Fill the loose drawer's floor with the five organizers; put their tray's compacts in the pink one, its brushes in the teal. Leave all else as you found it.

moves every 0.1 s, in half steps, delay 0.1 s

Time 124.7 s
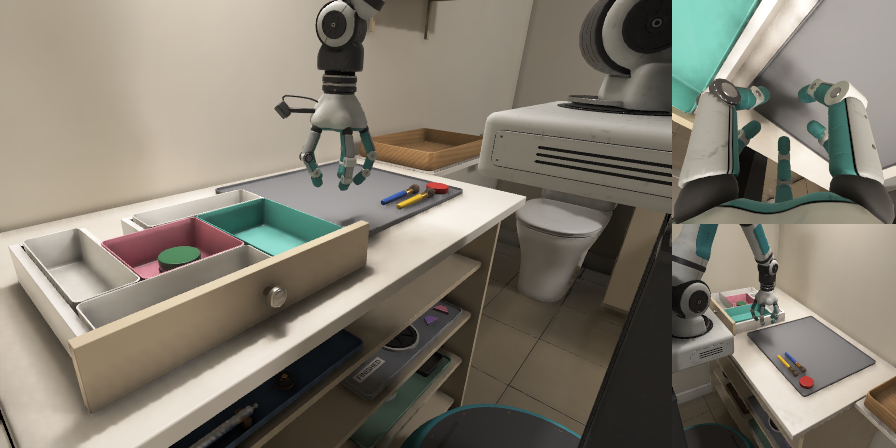C522 R505549430500600500579501562064t500460646i538487647m523532646r477533646l462488647e565405409

R577500576
R579500575
R580498577
R578498578
R577498576
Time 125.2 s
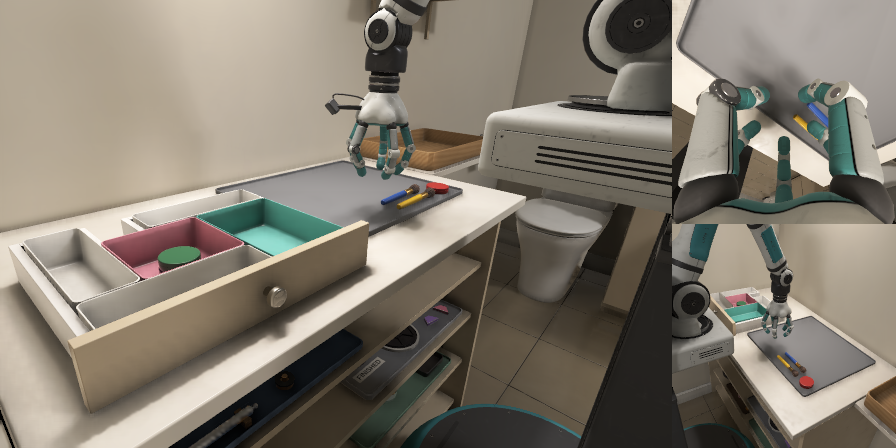C522 R527549451499600500579501562064t500460646i538487647m523532646r477533646l462488647e575403416

R577498576
R578498578
R578498578
R577498576
R577500576501502497500
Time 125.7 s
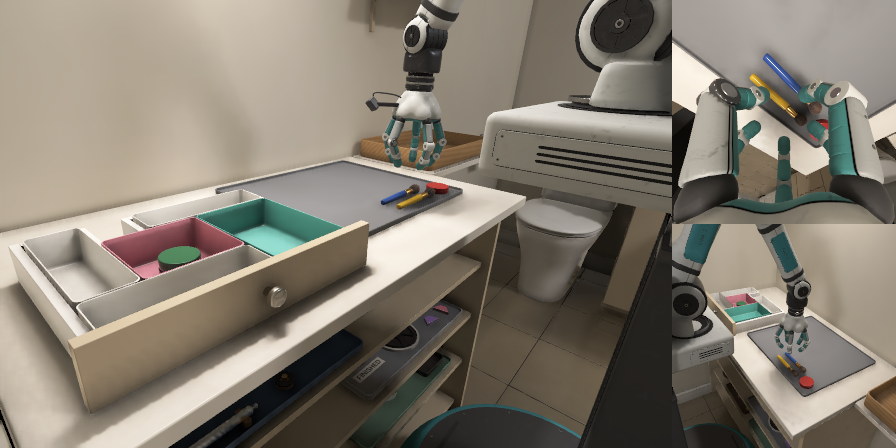C522 R546549470499600500579501562064t500460646i538487647m523532646r477533646l462488647e582403423

R576510574
R570524569
R553546554
R534562536
R518554518
